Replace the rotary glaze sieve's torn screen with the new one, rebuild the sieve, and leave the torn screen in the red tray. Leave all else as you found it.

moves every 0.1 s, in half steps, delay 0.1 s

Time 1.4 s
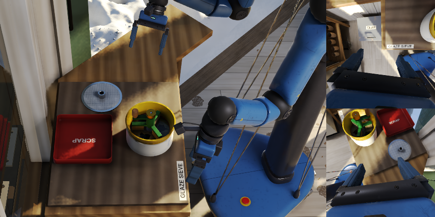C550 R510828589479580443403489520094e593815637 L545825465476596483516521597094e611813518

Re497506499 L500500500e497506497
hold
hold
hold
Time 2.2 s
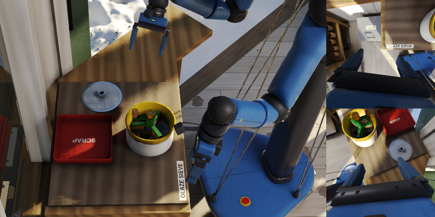C550 R510829585480582446403491522094e591817636 L545825465476596483516521597094e610814517

R506506410524512489500
R508506410523512487460
R508506410523512487469
R508504412524512489500
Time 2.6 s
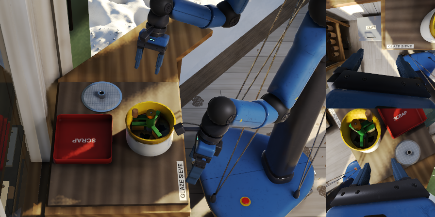C550 R512831565485592464404496529054e582814625 L545826465476596484516521597094e611814517

R508502412522510489500
R508504412521510487500
R510504411523512487500
R510502411524512489500
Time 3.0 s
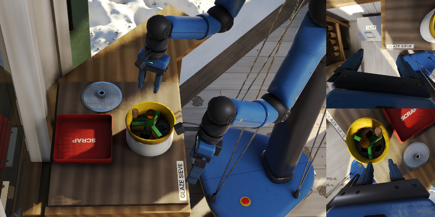C550 R514832545492598482407499537043e573805609 L545825465476596483516521597094e610814517

R507502414522510489500
R505502429518508490500
R506500450512508492500
R505500475505504496500
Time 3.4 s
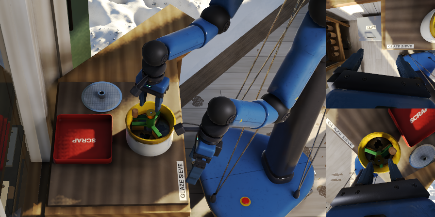C550 R515832528499600499410500544043e566791590 L545826465476596484516521597094e611814517

hold
hold
R499500503
hold
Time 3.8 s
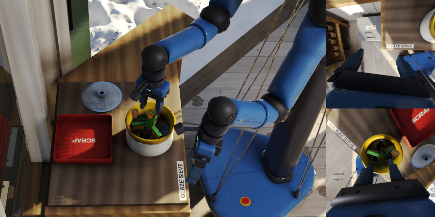C550 R516832526500600500411500545043e565787587 L545825465476596484516521597094e611814517

hold
hold
R502516508
R504532513500502500500
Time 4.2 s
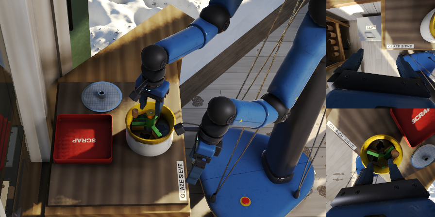C550 R515833526500600500411500545043e565787587 L545826465476596484516521597094e611814517

R502534512
R500528508
R501528504
R502524499
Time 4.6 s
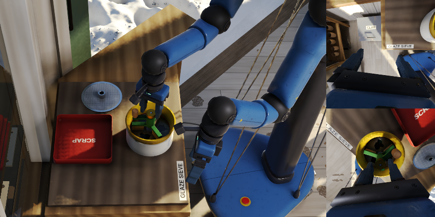C550 R516840528500600500411500546043e566790589 L545825465476596484516521597094e611814517

R502514499
hold
R500498500
hold
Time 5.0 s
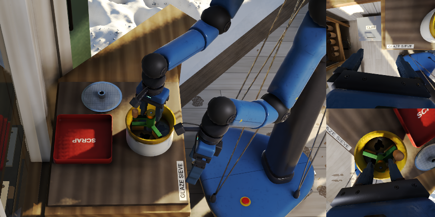C550 R516843528500600500411500546043e567791590 L545826465476596484516521597094e611814517

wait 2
R500500500500500500460
R500500500500500500460
R500498500500500500460
hold
R500500500500500500467
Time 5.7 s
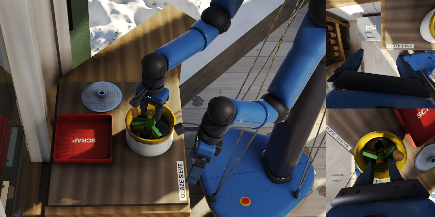C550 R516843528500600500411500546033e567791589 L545826465476596484516521597094e611814517

hold
R500502500500496500500
R500504500500488500500
R501506502500466500500
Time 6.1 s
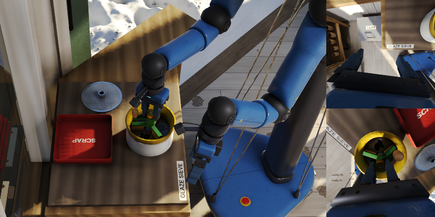C550 R516843528500600500410500544030e567790589 L545825465476596484516521597094e611814517

R501506502500436500500
R501506502500412500500
R501504502500398500500
R501504502502390499500
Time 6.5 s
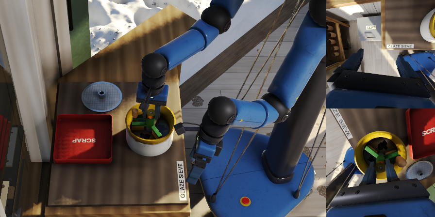C550 R516843528500600500400500503029e567791590 L546825465476596484516521597094e611814517

R501502502502388499500
R501502502500390500500
R501500502500390500500
R500500500500390500500
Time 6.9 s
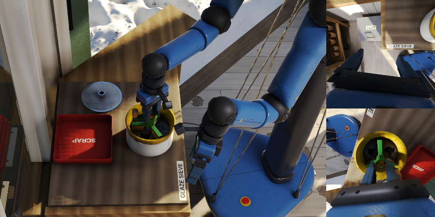C550 R516843528500600500439500421029e567791590 L545826465476596484516521597094e611814517

R500498500500390500500
R500498500500392500500
R500498500500392500500
R500498500500390500500
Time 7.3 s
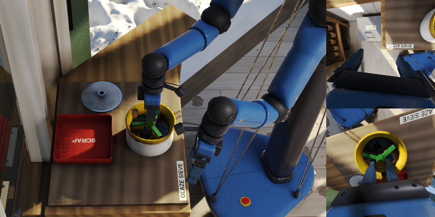C550 R516843528500600500507500400029e567791590 L545825465476596484516521597094e611814517

R500498500500390500500
R500498500500392500500
R500498500500392500500
R500498500500390500500
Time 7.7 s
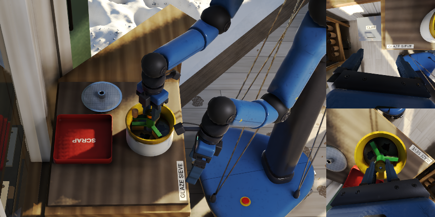C550 R516843528500600500579500439029e567791590 L545825465476596484516521597094e610814517

R500498500500390500500
R500498500500392500500
R500498500500392500500
R500498500500390500500
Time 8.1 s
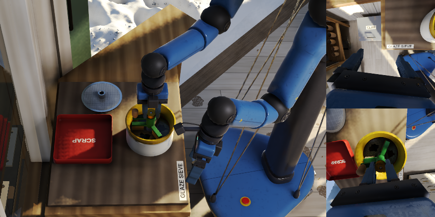C550 R516843528501600500599499517029e567791590 L545825465476596484516521597094e611814517

R500498500500390500500
R502498499500390500500
R502498499500392500500
R502498499500392500500
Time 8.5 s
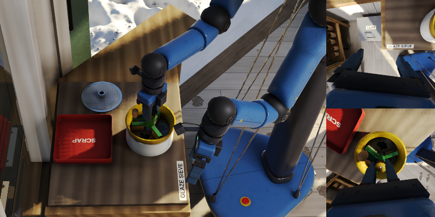C550 R516842528500600500553499585029e567790589 L545826465476596484516521597094e611814517

R502498499500390500500
R502498499500390500500
R502498499500392500500
R503498501500416500500
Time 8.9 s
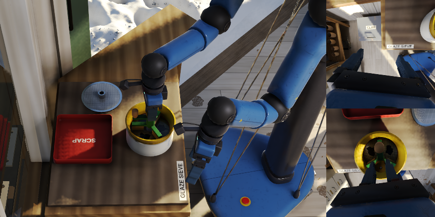C550 R516842528500600500473500596029e567791589 L545826465476596484516521597094e610814517

R501498502500460500500
hold
hold
hold
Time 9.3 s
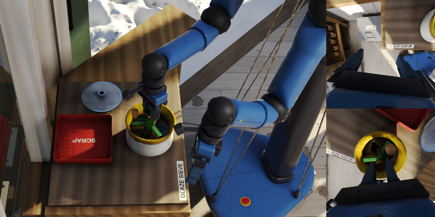C550 R516842528500600500439500579029e567791589 L545826465476596484516521597094e611814517

hold
R503498501500500500510
hold
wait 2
R500500500
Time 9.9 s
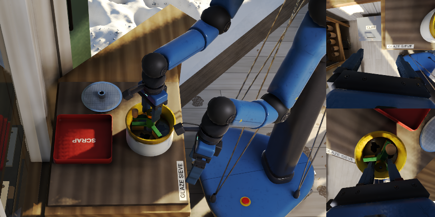C550 R516842528500600500439500579039e567791590 L545826465476596484516521597094e611814517

hold
R500500500500524500500
R500500500500570500500
R500500500500600500500
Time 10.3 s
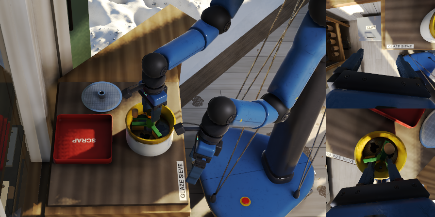C550 R516842528500600500451500587039e567791589 L545826465476596484516521597094e611814517

R500498500500608500500
R500498500500608500500
R500498500500608500500
R501500502500608500500
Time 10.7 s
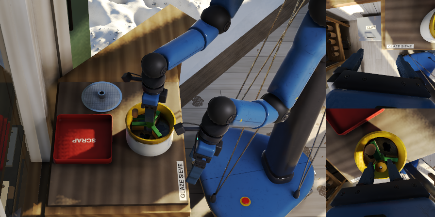C550 R516842528500600500531500595039e566790589 L545825465476596484516521597094e611814517

R501500502500610500500
R500500500500610500500
R502498499500608500500
R502498499500608500500
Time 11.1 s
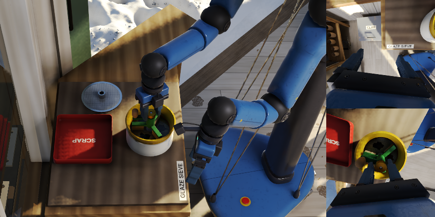C550 R516842528500600500591500541039e566790589 L545826465476596484516521597094e611814517

R500500500500610500500
R500500500500610500500
R500500500500608500500
R500500500500608500500
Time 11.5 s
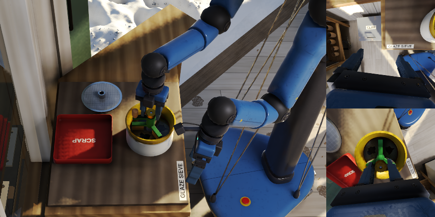C550 R516842528500600500587500451039e566790589 L545826465476596484516521597094e611814517

R500500500500608500500
R501498502500608500500
R501498502500608500500
R500500500500608500500
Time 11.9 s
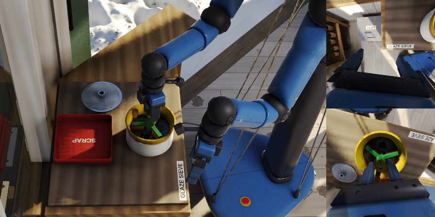C550 R516842528500600500532500405039e567791590 L545826465476596484516521597094e611814517

R500500500500610500500
R502498499500610500500
R502498499500608500500
R500500500500608500500
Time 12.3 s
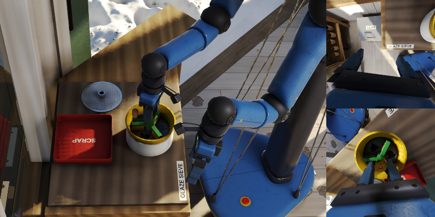C550 R516842528500600500451500413039e567791590 L545826465476596484516521597094e611814517

R500500500500610500500
R500500500500610500500
R500500500500608500500
R501498502500608500500
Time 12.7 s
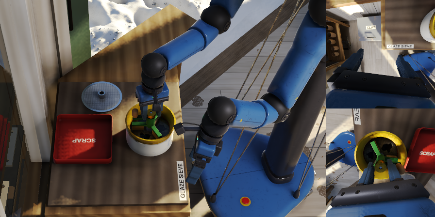C550 R516842528501600500402501478039e566790589 L545826465476596484516521597094e611814517

R501498502501608502500
R500500500501584502500
R502500499500540500500
hold
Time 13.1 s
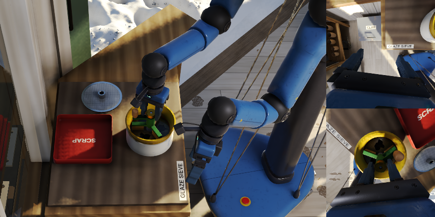C550 R516842528500600500411500545039e567791589 L545825465476596484516521597094e611814517

hold
R500500500500498500461
hold
R500498500500500500500
hold
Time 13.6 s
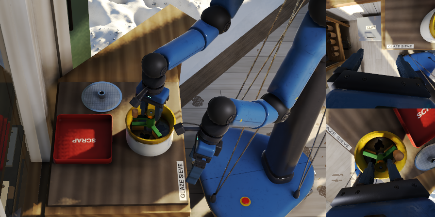C550 R516842528500600500411500545036e567791589 L545826465476596484516521597094e611814517

hold
hold
R500498500500494500500
R500498500500456500500
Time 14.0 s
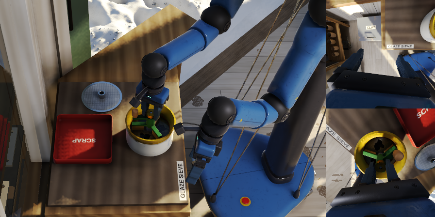C550 R516842528500600500411500545031e567791589 L545826465476596484516521597094e611814517

R500498500500418500500
R500498500500402500500
R500498500500400500500
R500498500500398500500
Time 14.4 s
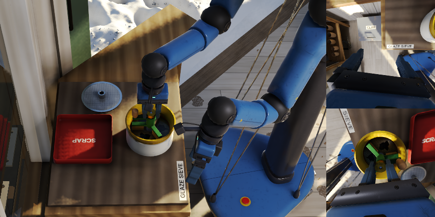C550 R516842528500600500401500486031e567791589 L545825465476596484516521597094e611814517

R500498500500398500500
R500498500500398500500
R500498500500398500500
R500498500500398500500
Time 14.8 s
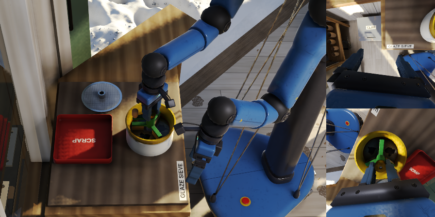C550 R516842528500600500440500420031e567791590 L545825465476596484516521597094e611814517

R500498500500398500500
R500498500500398500500
R500498500500398500500
R500498500500398500500
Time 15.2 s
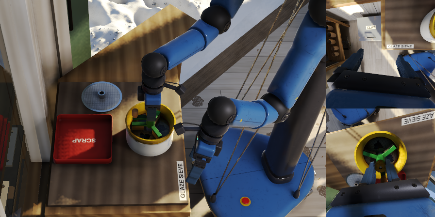C550 R516842528500600500513500401031e567791590 L545825465476596484516521597094e611814517

R500498500500398500500
R500498500500398500500
R500498500500398500500
R500498500500400500500
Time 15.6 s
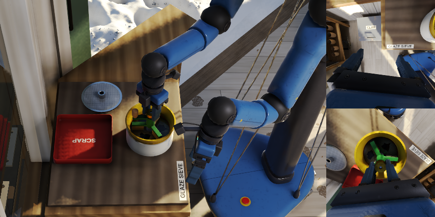C550 R516842528500600500579500439031e567791590 L545825465476596484516521597094e611814517

R500498500500398500500
R500498500500398500500
R500498500500398500500
R500498500500398500500
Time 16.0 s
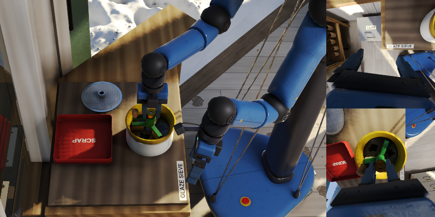C550 R516842528500600500599500512031e567791590 L545825465476596484516521597094e611814517

R500498500500398500500
R500498500500398500500
R500498500500398500500
R500498500500398500500
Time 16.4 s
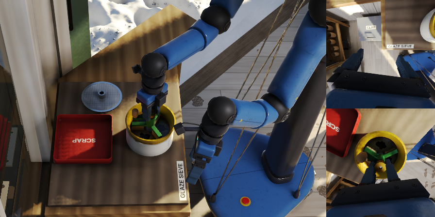C550 R516842528501600500562500579031e566790589 L545825465476596484516521597094e611814517

R500498500500398500500
R500498500500400500500
R500498500500398500500
R500498500500398500500
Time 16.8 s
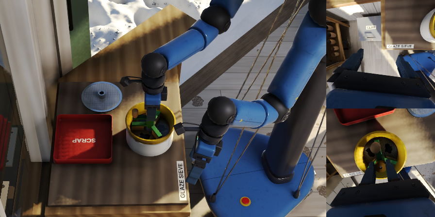C550 R516842528500600500489500599031e566790589 L545825465476596484516521597094e611814517

R500498500500406500500
R500498500500442500500
R500498500500480500500
hold
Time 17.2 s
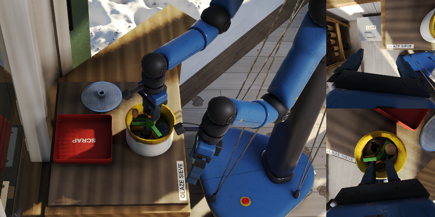C550 R516842528500600500439500579031e567790589 L545825465476596484516521597094e611814517

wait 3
R500496500
hold
hold
R500496500500500500510
R500496500500500500508
hold
hold
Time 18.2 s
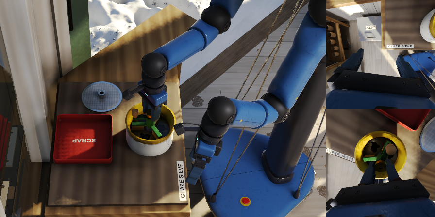C550 R516842528500600500438500579040e567791589 L545825465476596484516521597094e611814517

R503500501500522500500
R503500501500564500500
R501500502500592500500
R500500500500600500500
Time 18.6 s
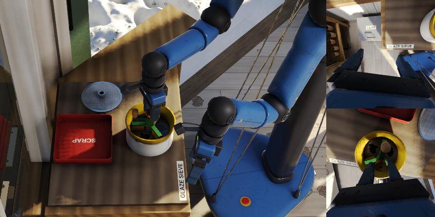C550 R516842528500600500466500594039e567791589 L545826465476596484516521597094e611814517

R500500500500602500500
R500500500500602500500
R500500500500602500500
R500500500500602500500
